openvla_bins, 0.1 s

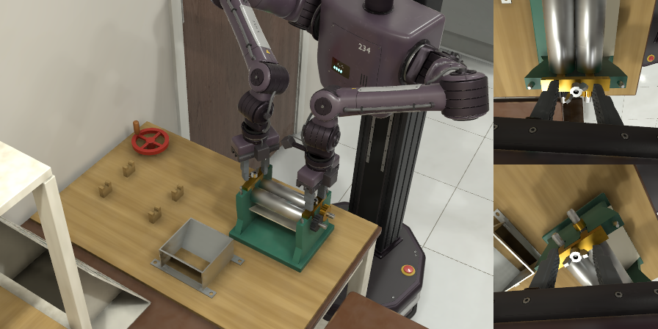R 20 19 1821, -1 74 68, 90 -29 33, 43. L 168 85 1749, 0 74 68, 63 -52 57, 43. Base. Camera 1432, 0 -74 -67

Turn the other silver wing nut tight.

128 128 128 128 96 99 99 128 128 128 127 97 100 100 128 128 128
